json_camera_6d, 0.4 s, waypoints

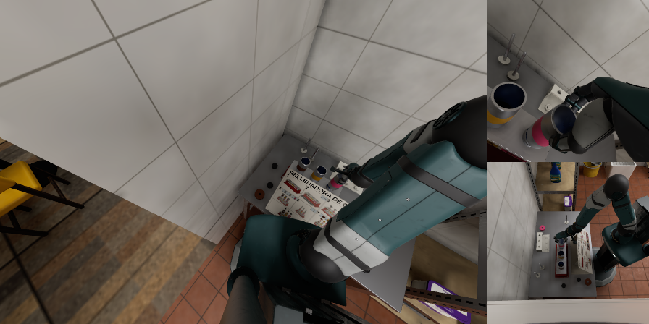R 470 74 767, 0 51 86, 68 -63 37, 44, tips 15 17 124, 25 77 126, 6 76 125. Base. Camera 931, 0 -51 -86
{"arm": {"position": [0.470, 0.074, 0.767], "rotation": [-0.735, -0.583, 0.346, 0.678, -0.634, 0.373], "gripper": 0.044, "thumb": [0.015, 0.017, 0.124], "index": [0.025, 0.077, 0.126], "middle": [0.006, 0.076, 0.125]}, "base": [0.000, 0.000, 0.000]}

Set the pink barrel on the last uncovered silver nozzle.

{"arm": {"position": [0.469, 0.073, 0.768], "rotation": [-0.734, -0.585, 0.345, 0.679, -0.632, 0.374], "gripper": 0.030, "thumb": [0.017, 0.041, 0.119], "index": [0.023, 0.067, 0.124], "middle": [0.006, 0.063, 0.122]}, "base": [0.000, 0.000, 0.000]}
